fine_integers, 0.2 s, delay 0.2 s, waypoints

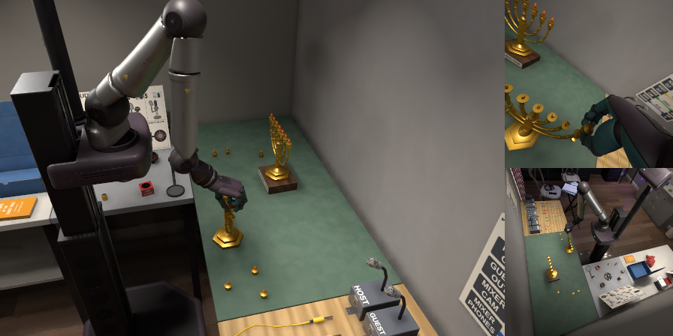R 368 -149 239, 6 -1 -100, 100 -3 6, 10, tips 15 33 124, 24 57 125, 6 57 125, -10 43 56, -22 42 51. Base. Camera 205 -1037 1024, 20 79 -58, 97 -24 0
36793,-14935,23921,22237,21531,577,976,1499,3271,12373,2361,5745,12538,582,5749,12503,-1000,4284,5569,-2172,4159,5071,0,0,0

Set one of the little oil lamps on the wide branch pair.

36611,-14989,23486,21978,21809,580,0,1557,4667,11909,2237,5005,12266,574,5094,12206,-1013,4312,5550,-2097,4078,5127,-30,-23,-2
